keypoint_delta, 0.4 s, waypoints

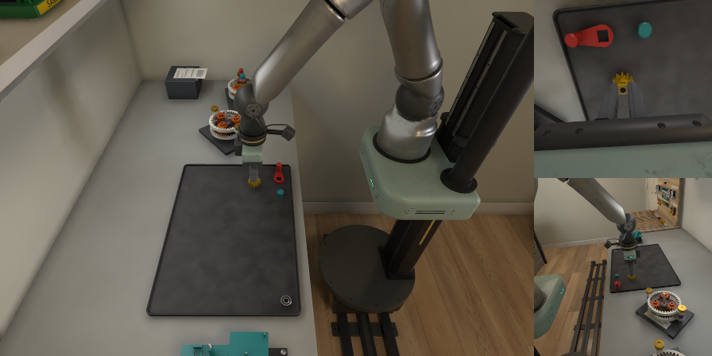R -32 614 628, 0 100 0, 0 0 -100, 13. Base. Camera 662, 0 71 71, 100 -1 0

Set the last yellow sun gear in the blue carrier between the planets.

R485440538502499487496499513 B500500500
